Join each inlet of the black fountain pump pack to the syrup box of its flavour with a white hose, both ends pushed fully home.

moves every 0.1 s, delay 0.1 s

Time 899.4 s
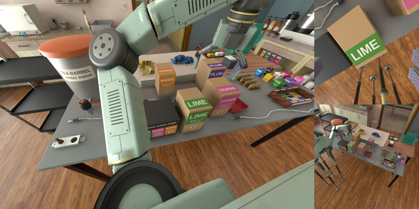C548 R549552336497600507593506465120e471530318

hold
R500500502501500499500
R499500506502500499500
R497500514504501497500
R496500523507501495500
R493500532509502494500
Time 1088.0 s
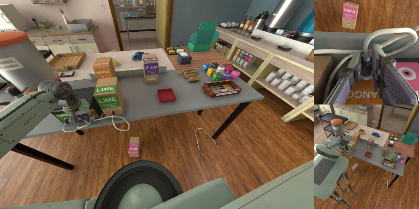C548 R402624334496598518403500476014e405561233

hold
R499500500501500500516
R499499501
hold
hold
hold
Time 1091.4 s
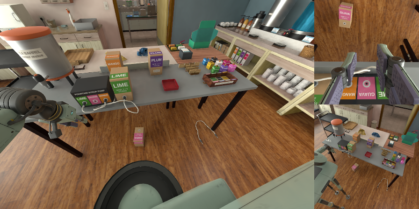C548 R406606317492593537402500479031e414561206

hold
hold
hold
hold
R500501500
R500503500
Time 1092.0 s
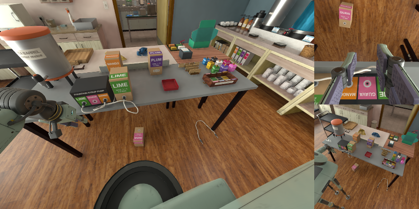C548 R406606317492593537402500479031e414561205

R500506500e500506500
R500509500e500510500
R500512500e500514500
R500516500e500516500
R500519500e500519500
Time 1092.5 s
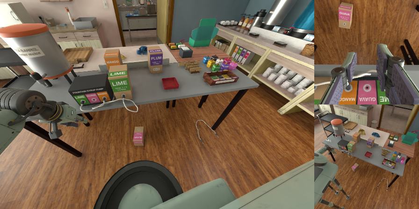C548 R406606317492593537402500479031e414560205

R500522500e500521500
R500525500e500523500
R500526500e500524500
R500526500e500525500
R500524500e500524500
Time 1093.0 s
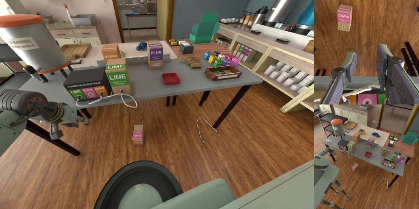C548 R406607317492593537402500479031e414560205

R500524500e500524500
R500521500e500522500
R500521500e500522500
R500522500e500523500
R500523500e500523500
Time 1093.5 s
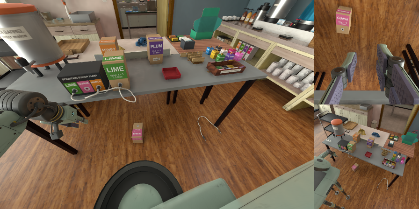C548 R406608317492593537402500479031e414560205

R500523500e500523500
R500523500e500523500
R500523500e500523500
R500522500e500522500
R500523500e500522500
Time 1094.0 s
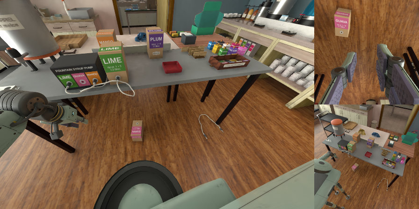C548 R406608317492593537402500479031e414560205

R500521500e500521500
R500521500e500521500
R500520500e500521500
R500522500e500522500
R500522500e500522500
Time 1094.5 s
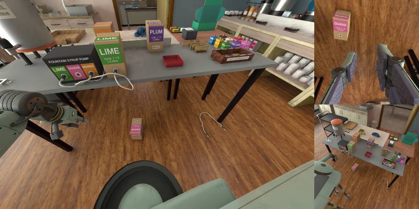C548 R406608317492593537402500479031e414561205

R500521500e500521500
R500520500e500520500
R500520500e500520500
R500520500e500520500
R500521500e500521500
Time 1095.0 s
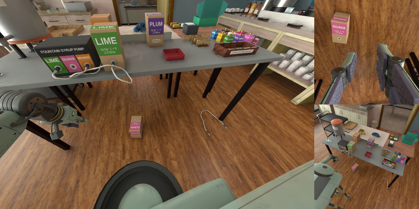C548 R406608317492593537402500479031e414561205

R500522500e500522500
R500522500e500522500
R500521500e500522500
R500521500e500521500
R500521500e500520500
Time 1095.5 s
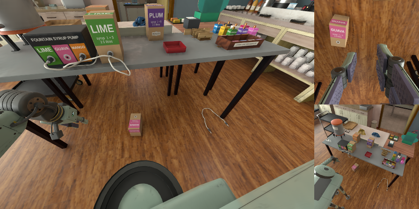C548 R406608317492593537402500479031e414561205

R500520500e500520500
R500520500e500521500
R500520500e500521500
R500521500e500521500
R500522500e500521500
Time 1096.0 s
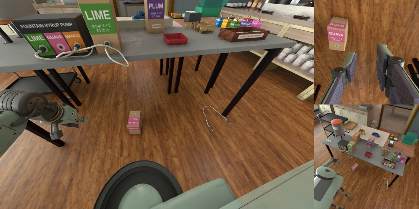C548 R406608317492593537402500479031e414561205

R500521500e500521500
R500520500e500521500
R500518500e500520500
R500515500e500517500
R500512500e501514500
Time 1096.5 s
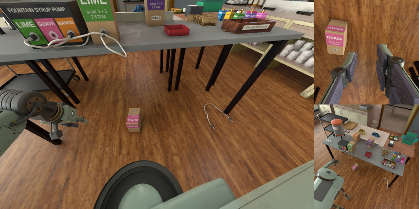C548 R406607317492593537402500479031e414561205

R500509500e501508500
R500505500e500505500
R500501500
hold
hold
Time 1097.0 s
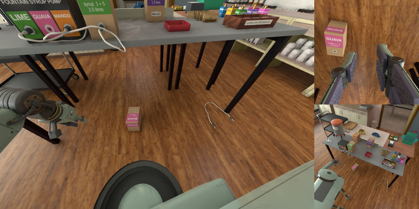C548 R406606317492593537402500479031e414561205

hold
Re503490499
Re507477498
Re510470498
Re511470499
Re508479500
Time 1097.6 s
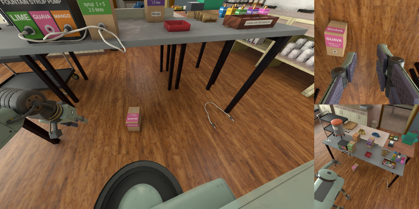C548 R406606317492593537402500479031e416553204

hold
hold
hold
R503502503501500500540
R508505507501501500540e494511503
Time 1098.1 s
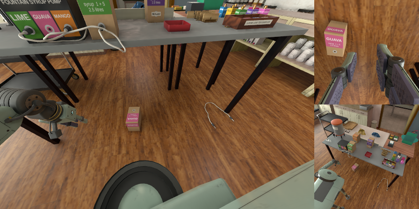C548 R406606317492593537402500479031e418548204

R515509512502501500540e489520508
R521512518503501501540e489515510
R528517524505502501540e490508516
R534521529506503501540e489506521
R537522531506503500540e487507526
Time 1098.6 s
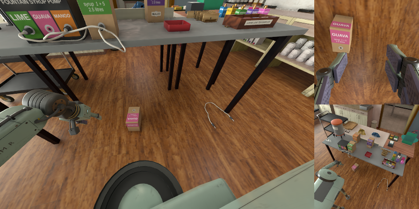C548 R417612326492590542402500482063e414553209

R539523533507503500540e487508533
R539523533507502501540
R540523533507502501535
R539523533507503501500
R539523533507503500500e490522545
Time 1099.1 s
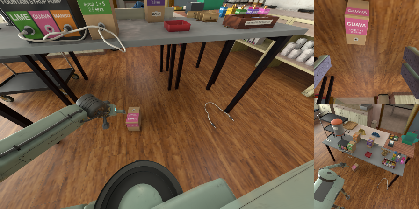C548 R437624344493585553401501486107e407558227

R540524534507503500500e492525548
R539523533507503501500e495529549
R539523533507503501500e499533550
R539523533507503501500e503535550
R537525532507502501500
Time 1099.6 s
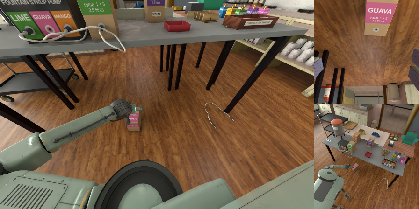C548 R458637362496578563400501492120e403572252

R532526529507502501500
R522531524506502501500e509535528
R511535518506502501500e507533514
R497539510505501500500e505536497
R487544503505500500500e503536485
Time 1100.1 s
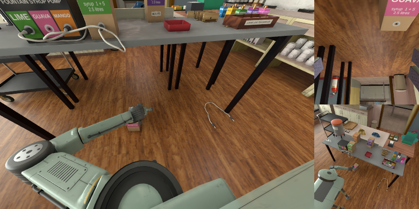C548 R470653374497570571400500496120e407590270

R479548499505500500500e502534476
R475550496505500500500e503534471
R473551495504500500500
R473551495504500500500
R474549495504500501500
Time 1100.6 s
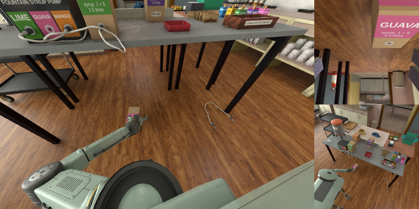C548 R459679373497564577400500496120e409609259

R474549495504500501500
R474549495504500500500e515532478
R476546495504500500500e516530481
R480540495503500500500
R484532496503500500500
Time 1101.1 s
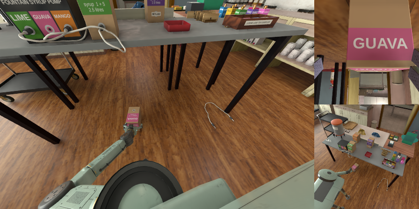C548 R446704371497558581400500497120e416626247

R488521498
R493513499
R496505499
hold
R500500500
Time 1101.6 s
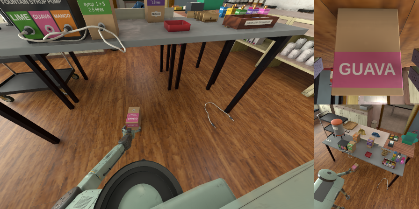C548 R442712370498556583400500497120e421634243

hold
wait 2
R500500501
R500500501501500500500
hold
hold
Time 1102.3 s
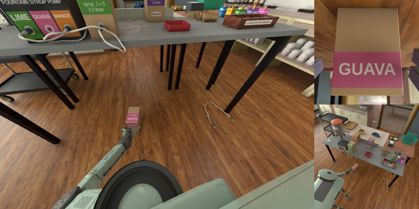C548 R442712370498556583400500497120e422634243

hold
R499503503
R499506505e500500508
R500510509e501502513
R499512511501500500500e503504515
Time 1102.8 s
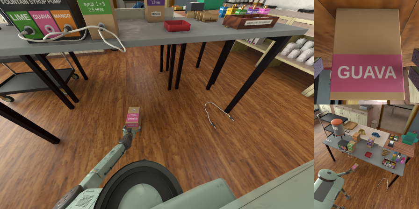C548 R442714372498556583400500497120e422635244

R500511513e504504516
R500508513501500500500e505504514
R500506513
R500506513
R499504513
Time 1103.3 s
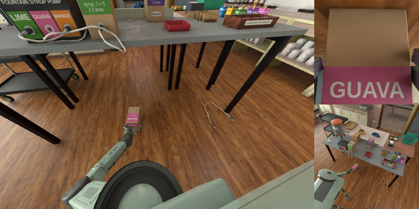C548 R441718379498554584400500497120e424637252

R500504512
R500503510
R500503507
hold
hold
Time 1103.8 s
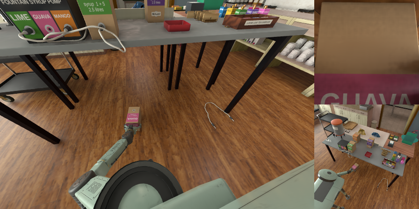C548 R442720384498555584400500497120e426639258

hold
R500500500500500500482
hold
hold
hold
hold
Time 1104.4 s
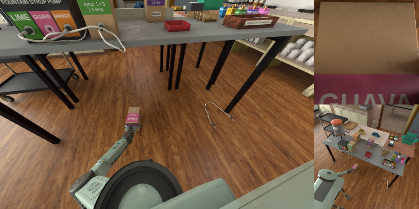C548 R441720384497555584400500497110e426639258

hold
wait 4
R501498500499501500500
R501496500497501500500
R501491500494501500500
R501484500490501500500
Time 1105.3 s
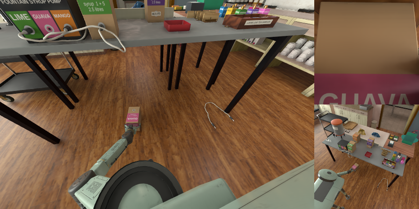C548 R441720384497555584400500497110e426638258

R501479499486501500500
R500476496485502500500
R500473494483503500500
R500471493483503500500
R500471493483502500500
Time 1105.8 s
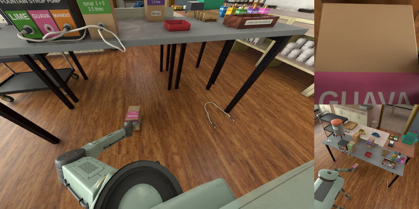C548 R442714384498572569400501496110e415612277

R500473493483501500500e508428543
R499473494484501500500e516433540
R500476494485500500500
R499471493485499500500e528440534
R498475493485499500500e523458524
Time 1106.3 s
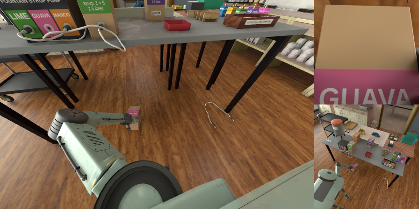C548 R442705381499589546400500498110e422579300

R498473496486498500500e508477506
R498476495485498499500e496493495
R498476493484498499500e492502492
R498480494484497499500e493509493
R498482493485496499500e496511497
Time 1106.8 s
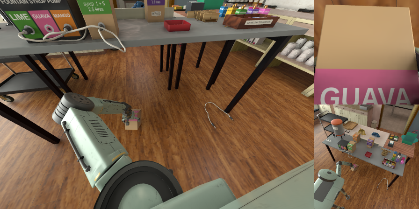C548 R442698378500598518400499501111e427572306

R497483493485497500500e499513500
R497483492484497500500e502513503
R498486492484497500500
R498486489483497500500e507516506
R497486489482497500500
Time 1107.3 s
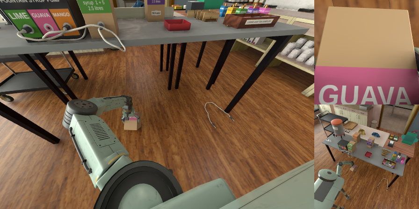C548 R442694375500600492400500500111e428580307

R497487489481497499500
R497488489480496499500
R498488488481497500500
R499488486481497500500
R498489489483497500500
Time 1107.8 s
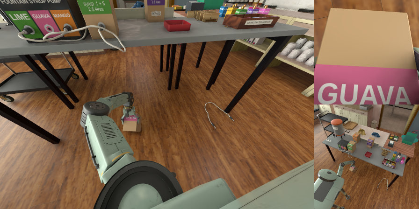C548 R442693370500594465400500500111e435589314

R498489493487498500500e518520509
R498488496492499500500e511514506
R497485503498499502500e503501503
R498485505500500501500e500495502
Re502496503
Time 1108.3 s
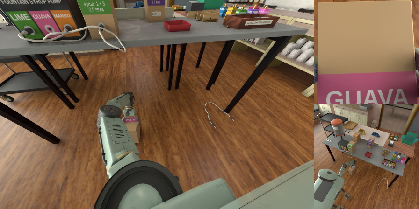C548 R443693365502584447400500497111e444599318

hold
hold
R499489502500501500500
R501489502500502500500
R502488503500505500500
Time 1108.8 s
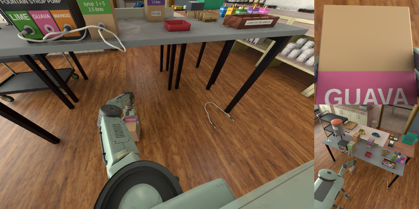C548 R442693365501584445400500498110e444599318

R504488502500507500500
R506489501500510500500
R508489500500512499500e498486502
R509489499500515499500e499484504
R511488499500516500500
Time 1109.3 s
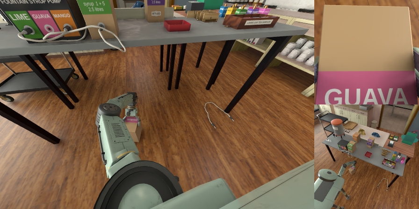C548 R445692364492584446401500514110e443596318

R511484500500517500500
R511484500500518500500
R512486499499518499500
R512488499499518499500
R513489499499518499500e498494499
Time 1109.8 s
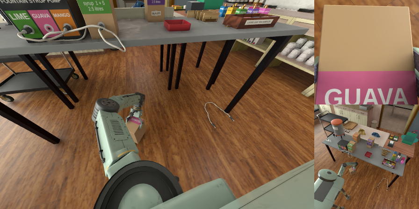C548 R451690362475584452411500545110e443590319

R513489499500518500500e498495500
R513489499500517500500e499491500
R513489499499518500500e502488502
R513488499499518499500e502488503
R513490498499517499500
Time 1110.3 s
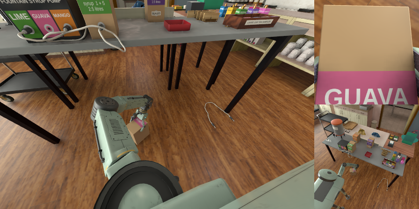C548 R457690361460584463431500572110e443587319

R513490498499517500500
R514489498499518500500
R513489499500517500500
R514490498500518500500e504484503
R514490498499518500500
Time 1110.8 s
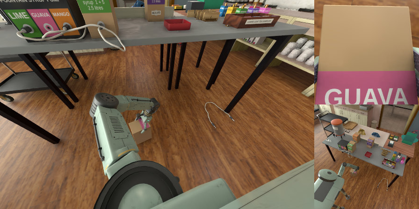C548 R463689359451584477459500591110e443583320

R514490498499518500500
R514491497499517500500e498499499
R514490497500518500500e497504498
R514490497499517500500e497500498
R513489498499517500500e501488501
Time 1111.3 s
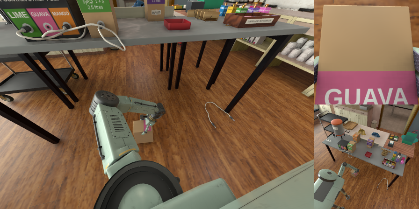C548 R469689357446584495492500600110e444582320

R514491497500518500500e503491502
R515490497500518500500e503491502
R514489497499518500500e504492503
R514490496499518500500e504492502
R514490496500518500500e499496500
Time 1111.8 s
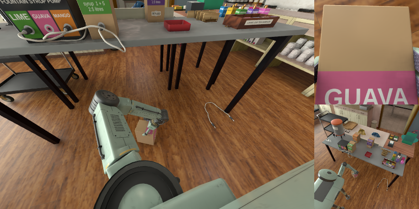C548 R476690356447584513526501597110e444580321

R514490497500518500500e496500498
R515490496499518500500e495499498
R514490496499518500500e500496499
R514490496500518500500e501492500
R514491495500518500500e498496499
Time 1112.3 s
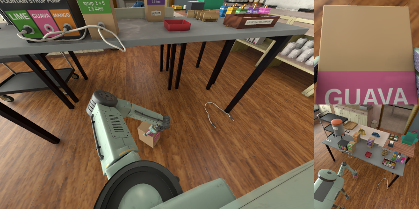C548 R482690354455584530557501582110e442580320

R514490495500517500500e493501496
R514490496500517500500e495499497
R514490496500518500500e496488498
R514490496500518500500e497496498
R514490495500518500500e490503493
